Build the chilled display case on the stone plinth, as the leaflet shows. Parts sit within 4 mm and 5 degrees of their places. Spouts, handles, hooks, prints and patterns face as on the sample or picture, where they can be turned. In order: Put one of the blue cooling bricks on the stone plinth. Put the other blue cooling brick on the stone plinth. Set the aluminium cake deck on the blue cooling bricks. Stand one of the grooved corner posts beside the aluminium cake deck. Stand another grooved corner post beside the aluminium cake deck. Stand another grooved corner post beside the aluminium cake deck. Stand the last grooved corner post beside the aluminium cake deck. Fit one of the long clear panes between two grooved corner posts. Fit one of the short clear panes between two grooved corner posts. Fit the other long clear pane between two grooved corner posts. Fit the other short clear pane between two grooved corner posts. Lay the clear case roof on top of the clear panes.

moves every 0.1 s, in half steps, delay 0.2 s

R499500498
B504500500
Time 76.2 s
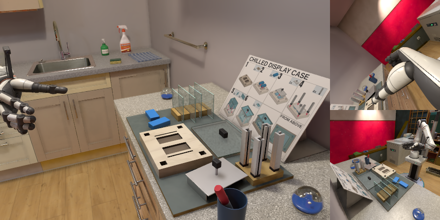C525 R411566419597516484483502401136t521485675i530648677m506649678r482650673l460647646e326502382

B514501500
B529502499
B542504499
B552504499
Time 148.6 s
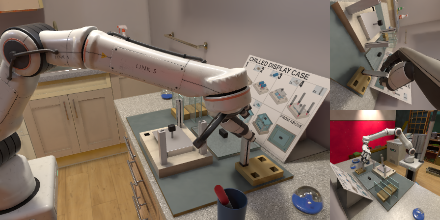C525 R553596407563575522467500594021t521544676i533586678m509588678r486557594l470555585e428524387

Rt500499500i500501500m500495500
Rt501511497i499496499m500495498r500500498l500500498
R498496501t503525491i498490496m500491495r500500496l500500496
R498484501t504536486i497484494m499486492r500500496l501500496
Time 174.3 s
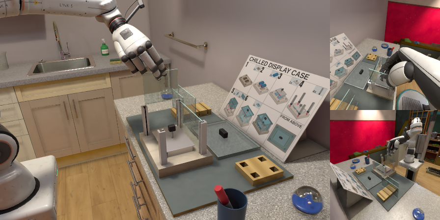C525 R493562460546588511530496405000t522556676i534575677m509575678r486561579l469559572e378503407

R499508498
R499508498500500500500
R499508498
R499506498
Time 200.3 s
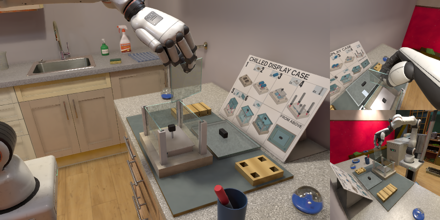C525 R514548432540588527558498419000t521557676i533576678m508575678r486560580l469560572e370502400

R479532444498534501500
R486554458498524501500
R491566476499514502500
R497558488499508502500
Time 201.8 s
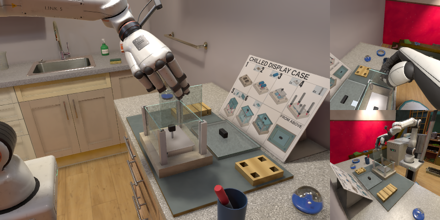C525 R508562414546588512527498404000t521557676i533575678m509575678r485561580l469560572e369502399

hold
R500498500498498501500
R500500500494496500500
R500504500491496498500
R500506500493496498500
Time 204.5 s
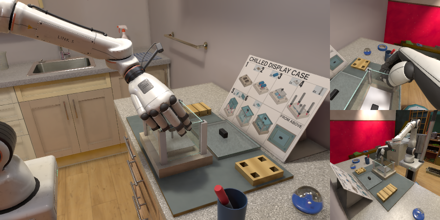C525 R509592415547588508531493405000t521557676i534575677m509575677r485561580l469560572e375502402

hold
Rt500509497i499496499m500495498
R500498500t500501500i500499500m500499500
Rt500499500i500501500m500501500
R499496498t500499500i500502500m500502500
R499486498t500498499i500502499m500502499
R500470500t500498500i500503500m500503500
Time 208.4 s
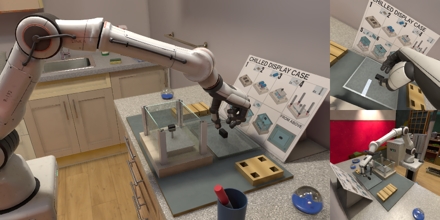C525 R549611453495599516595500530028t522542677i534591678m509591678r486558594l470556584e424520410

R497526503501500502500
R496532501t500503500i500498500m500497500
R498528499t500505500i500496500m500495500
R498518499i500496500m500495500
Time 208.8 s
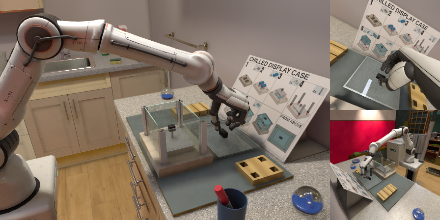C525 R549614453494598517595500530028t522542677i534591678m509591678r486558594l470556584e425520410

R498508499t500504500i500495500m500494500
Rt500504500i500495500m500494500
Rt500504500i500495500m500494500
Rt500499500i500495500m500500499
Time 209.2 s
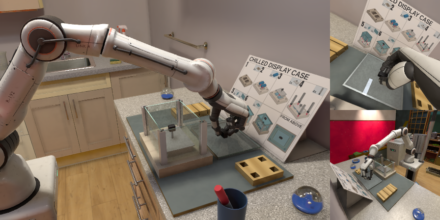C525 R549619453494598517595501530019t522547677i534587678m509586678r486558594l470556584e426521410

Rt500507498i499497499m500496498
Rt502521493i498492497m499490495r500500497l501500497
Rt503534487i497487494m499484493r500500496
R500486500t504536485i497485494m499483492r500500496l501501496
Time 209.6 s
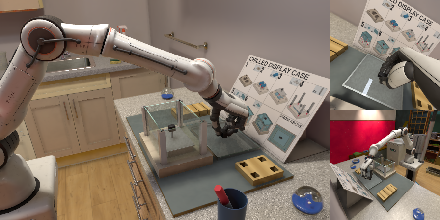C525 R549619453494598517595500530014t522547677i534582678m509583678r486558594l470556584e426521410

R500468500i497485494m499483492r500500496l501501496
R498436499t504535486r500500496
R498410499i497484494r500501496l500501497
R498394499r500501496l500501497
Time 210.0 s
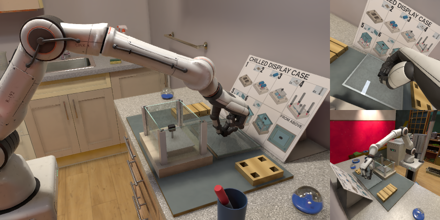C525 R549618454494598517595501530011t522550676i534582678m509582678r486557589l470556580e426521410

R495390497
R486388494r500501496l500501497
R472392490
R449402482500498500500
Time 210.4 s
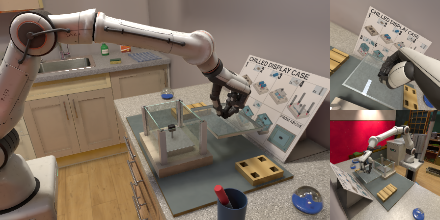C525 R549596453495598517595500530011t522550676i534582678m509582678r486558584l469558576e421517409

R430418475r499502498l500501498
R414436469
R407450467
R402466464499498502500
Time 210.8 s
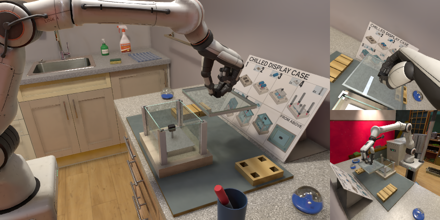C525 R539575450495598517595500530011t522550676i534582678m509582678r486559581l469559573e409511407

R397478462
R396498464499498502500
R403516468
R431540477
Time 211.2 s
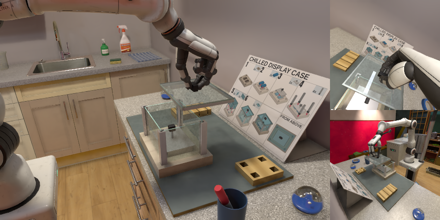C525 R518567442496599517595499531011t522550676i534582678m509582678r485560580l469560572e388504403

R458554485
R481550493
R493534496501498502500
R498516499
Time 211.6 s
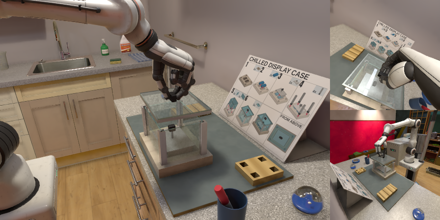C525 R503575437496599516595499531011t522550676i534582678m509582678r485560580l469560572e373502401

hold
hold
hold
R499498498
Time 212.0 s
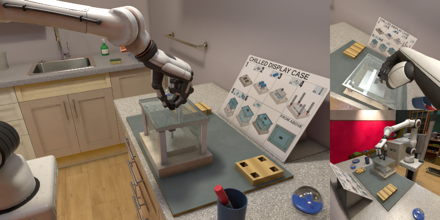C525 R502580437495598517595500532011t522550676i534582678m509582678r485560580l469560572e373502401

R499500498499498498500
R498502501499496496500
R498504501
R498506501
R499508498502500499500
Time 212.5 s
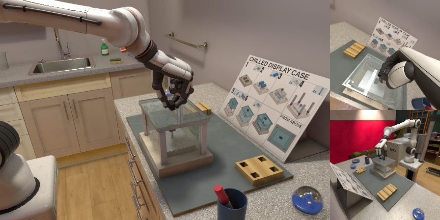C525 R502580437496599516594499533011t522550676i534582678m509582678r485560580l469560572e373502401

R498508499
R498506499
R498506499
R499506498
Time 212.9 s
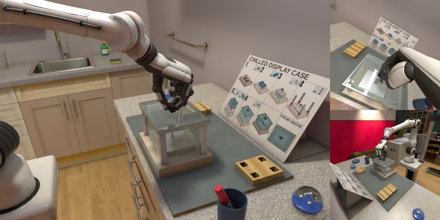C525 R502583437496599517594498534011t522550676i534582678m509582678r485560580l469560572e373502401

R499504498
hold
hold
R498500501t501518494i499492497m499491496
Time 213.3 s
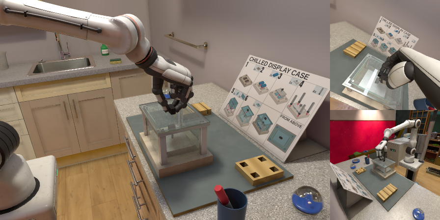C525 R502584437496599517594498534011t522550676i534582678m509582678r485560580l469560572e373502401

Rt501500500i500499500m500499500
Rt500499500i500501500m500501500
R499498498t500499500i500502500m500502500
R499490498t500499500i500502500m500502500
R498476499t500498500i500503500m500503500
R496454499t500494500i500506500m500506500r500499502l501498504
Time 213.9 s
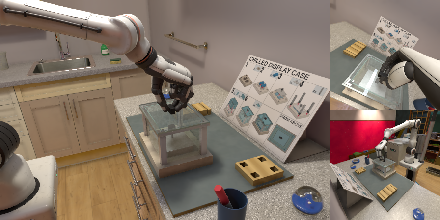C525 R502584437496599517594498534016t522547677i534584678m509584678r485560580l469560572e373502401

R491436497t500498500i500502500m500503500r501495505l500499505
R474426491t500494500i500506500m500506500r500498509l501497508
R461420487t500490500i500510500m500510500r500499506l500499505
R458426485t500488500i500512500m500512500r500499504l500500504
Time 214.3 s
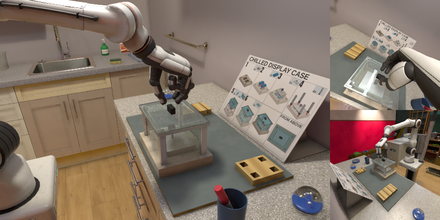C525 R501575437496599517594498533025t522543677i534589678m509589678r486558583l469558575e371502401

R461438487r500500503l501500502
R474466491i500504500r500500503l501500502
R489488497r500500503
R496500499r500500503l500499502
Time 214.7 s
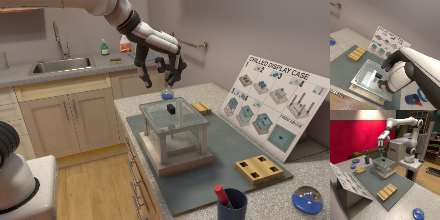C525 R494561434497599517594497533046t522533677i534600678m509600678r486556589l469557581e362503400

hold
R499500498l501499501
Rl501499501
hold
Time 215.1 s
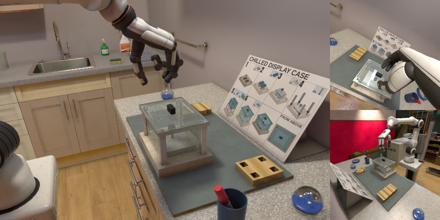C525 R491558433496599517594498533050t522531677i534602678m509602678r486557593l469556584e361503400

hold
hold
hold
hold
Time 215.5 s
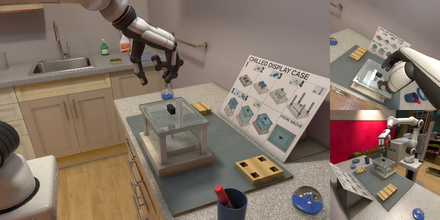C525 R491558433496599517594498534050t522531677i534602678m509602678r486557594l470555585e361503400

hold
hold
hold
hold
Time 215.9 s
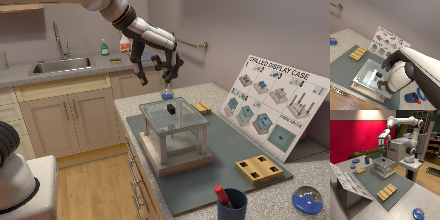C525 R491558433496599517594498534050t522531677i534602678m509602678r486557594l470555585e361503400

done
